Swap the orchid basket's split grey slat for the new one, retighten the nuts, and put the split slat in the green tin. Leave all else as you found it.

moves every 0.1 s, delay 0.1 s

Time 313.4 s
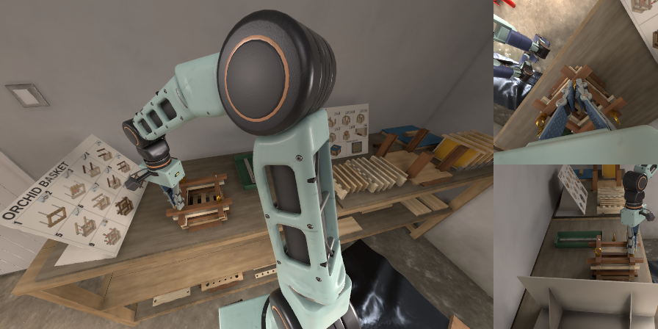C540 R440616336500600500410500544005e508511294

R501501501501558500500e497500496
R501501501501553499536
R501501501500533499500
R500501500500511500500
hold
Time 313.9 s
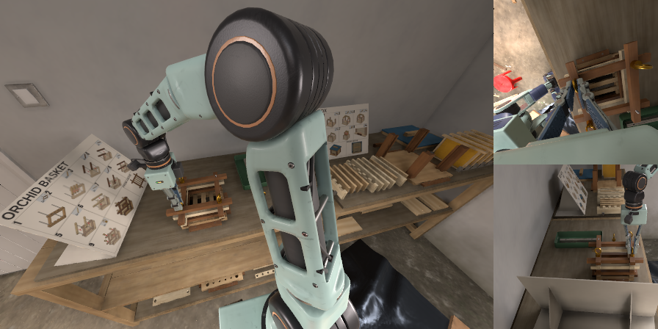C540 R440617337500600500483500599016e506511291

R500500499501500500500
hold
R500500500500496500500
R500500500500475500500
R500500500500454500500
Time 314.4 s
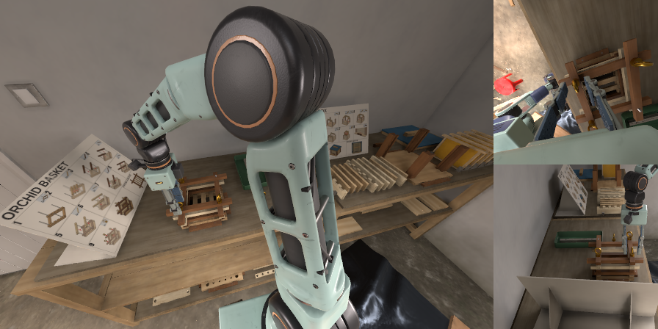C540 R440617336500600501483499599042e506511291

R500500500500445500500
R500500500499443499500
R500500500499443499500
R500500501500443500500
R500500500500443500500
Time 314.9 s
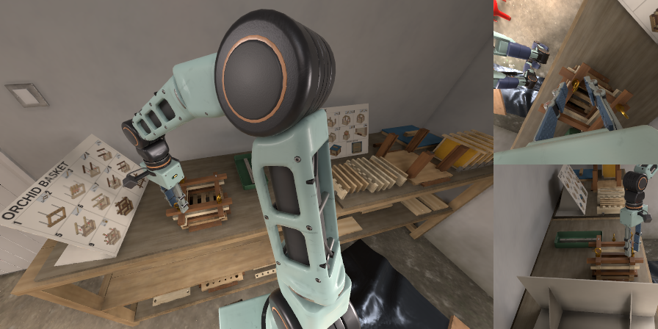C540 R440617336500600501408500540042e508511294

R500500500499443500500e508502510
R500500500499443500500
R501500500500443500500
R500500499500443500500
R500500500500447500460
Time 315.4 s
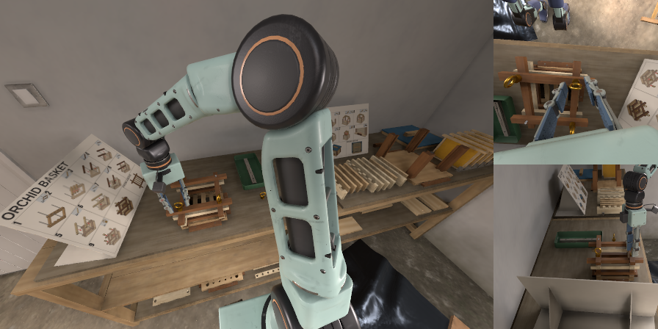C540 R440617336500600501423500437042e511512298

R500500501500467500460
R500500500500488500460
R500500500500498500464
hold
R500500500
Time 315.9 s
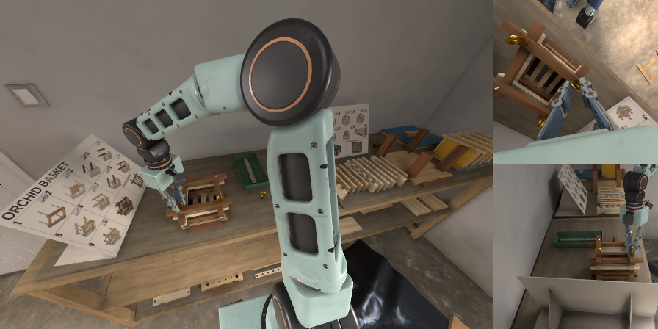C540 R440617336500600501464501407014e513513301

hold
hold
hold
hold
R500499500500519500500
R500500500500538500500e497499496
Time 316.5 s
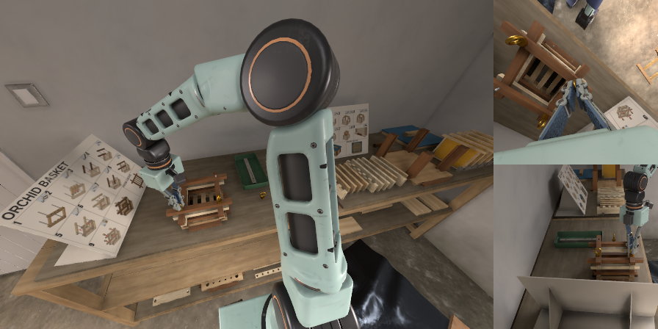C540 R440617336500600501464501407005e513513301

R500500500500544500500
R500500500500545500500
R500500500500546500500
R500500500500542500500
R500500500500526500500
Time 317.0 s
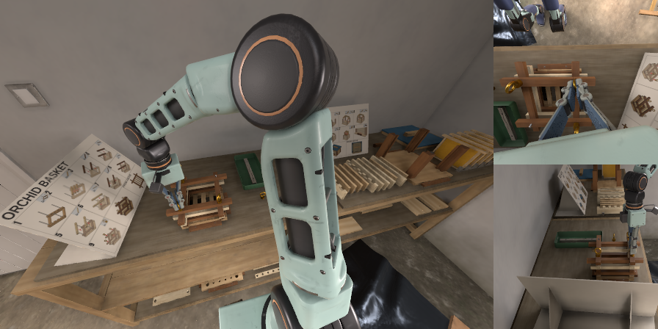C540 R440617336500600501408500460005e510512297

R500500499500510500500
hold
hold
R501500499500502500524
hold
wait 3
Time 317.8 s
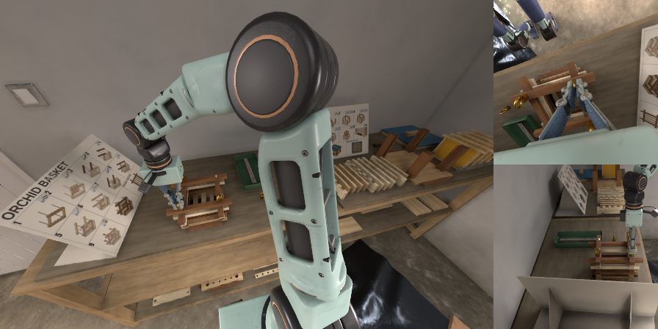C540 R440617337500600501402500481005e510512296

hold
hold
hold
hold
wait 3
R500491500
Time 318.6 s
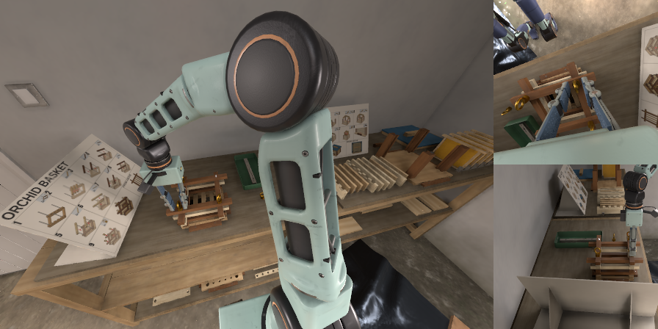C540 R440617336500600501402500483030e510512296

R500482500
R502478501500497500500
R506478503500492500500
R518480509500483500500
R533484515500476500500
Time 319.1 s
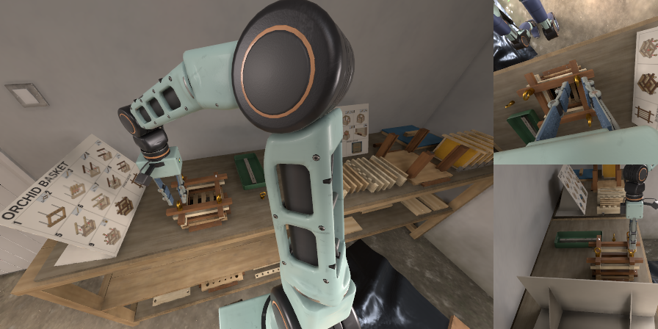C540 R441608337499600501403500477030e512510292

R545490521500472500500
R550496523500471499500
R551501523499472499500
R552504524499473499500
R552507524500473499500
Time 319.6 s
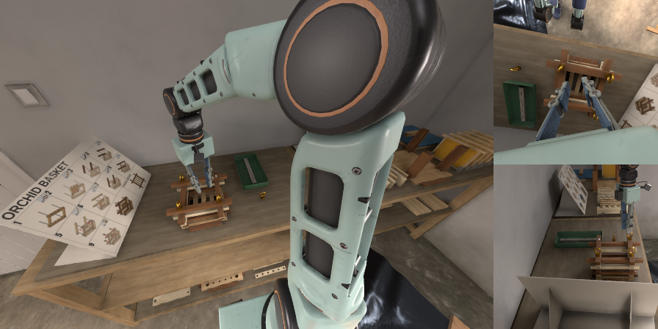C540 R465603348499600501426500433030e521507286

R551510524501473499500
R550513524501474500500
R549516523500475500500
R549521522500474499500
R547525521501474499500e518506519
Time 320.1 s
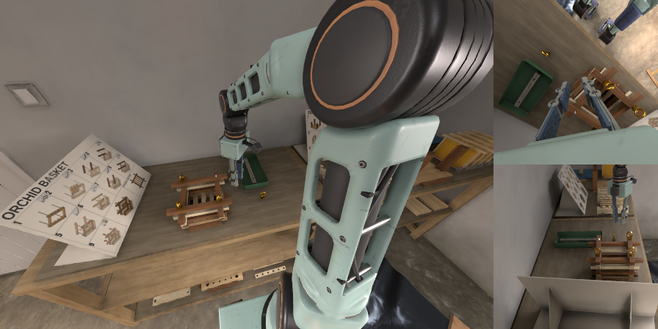C540 R493609362499600500467500405030e528507288

R543531519501475499500
R539536518501476499500
R527538513500479500500
R518537508500484500500
R509529504501489499500
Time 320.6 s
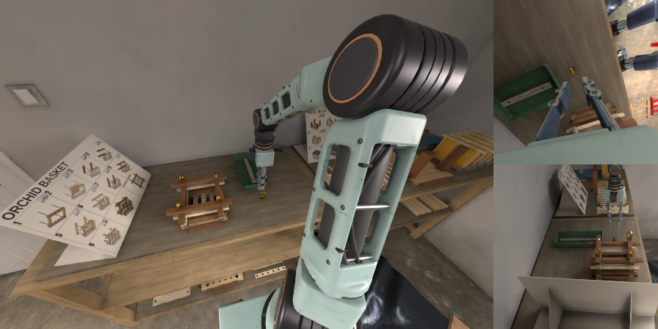C540 R515627372499600500513500401030e538512301

R503519501501494499500
R500509500
R500503500501499500500
hold
R500499500
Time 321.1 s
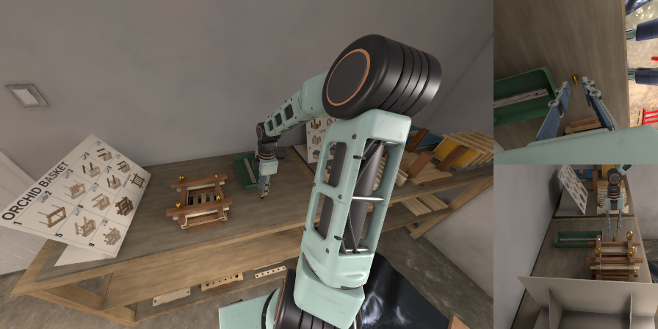C540 R517637373500600500524500403030e540515306

hold
hold
hold
R500509500
R500518500
R500520501
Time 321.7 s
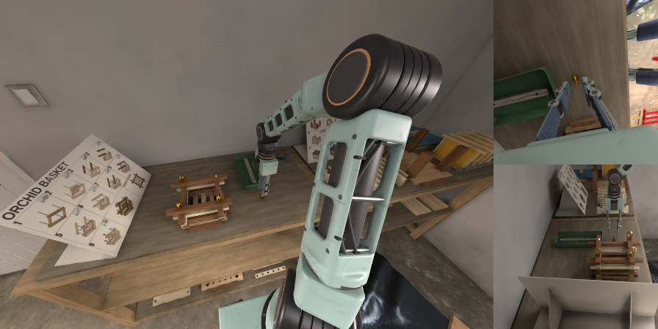C540 R517638373500600501524501403030e540516307

R501516500
R500509500
hold
hold
R500499500500500500470
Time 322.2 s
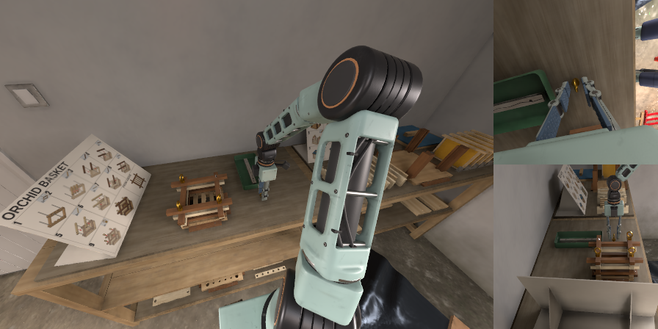C540 R517645373500600501524501403030e541518311

hold
hold
hold
hold
hold
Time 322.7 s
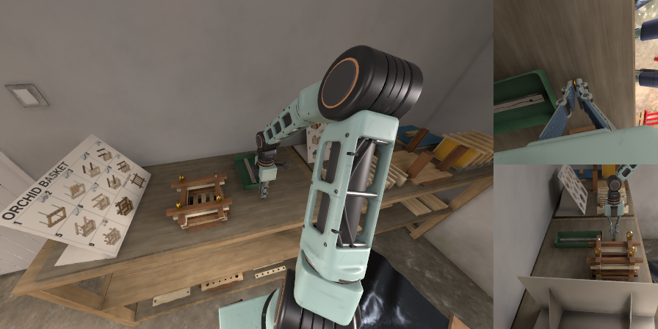C540 R517645373500600501524501403005e541518311

hold
hold
R500489500500498500500
R498477501500494500500
R491464501500485500500
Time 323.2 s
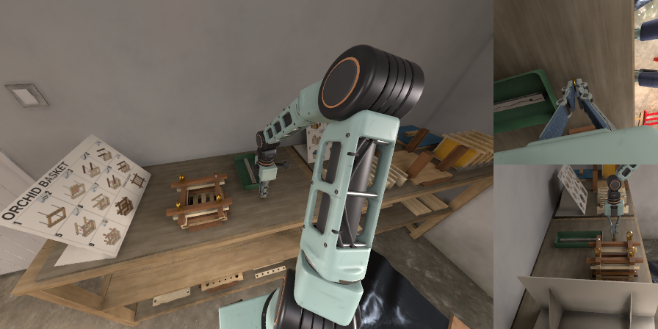C540 R517643373500600501525501403005e541518309

R482455503500476500500
R470454504500468500500
R459458505499461500500
R450465506499457499500
R446472506500455500500
